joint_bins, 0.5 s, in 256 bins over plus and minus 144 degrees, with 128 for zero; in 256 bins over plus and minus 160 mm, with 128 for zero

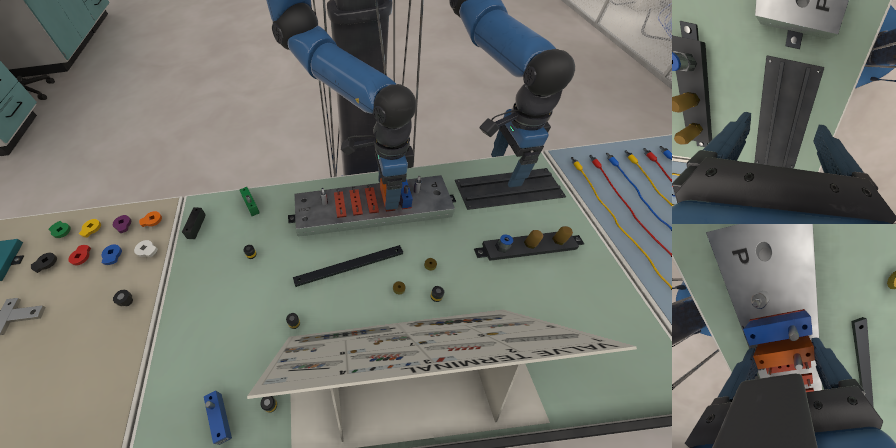R joints -26 1 89 0 -89 -59, 403 -57 63, 0 0 -100, 100 -8 0, 76. L joints 0 -3 97 0 -94 85, 420 216 87, 0 0 -100, -100 9 0, 88. Torso joints 845. Base. Camera 913 -233 659, -60 5 -80, 19 98 -7

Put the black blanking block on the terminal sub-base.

128 128 128 128 128 128 238 128 128 128 128 128 128 240 128 128 128 128
